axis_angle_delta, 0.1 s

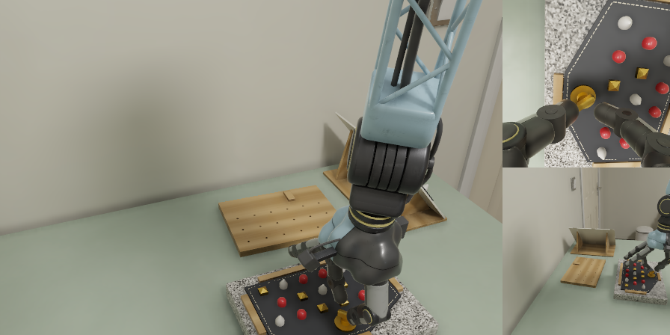R 548 -143 88, 12 -3 -99, 98 -18 12, 16, tips 0 -20 176, 30 118 163, 0 19 178, -30 120 161. Camera 204 274 640, 71 -49 -52, -57 -82 0

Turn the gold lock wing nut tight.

position: 0.0 -0.1 0.0; rotation: 0.02 0.00 1.00 23.5; gripper: 1.7; thumb: 0.0 -0.1 0.1; index: 0.0 0.5 -0.5; middle: 0.0 0.0 0.0; ring: 0.0 0.4 -0.4
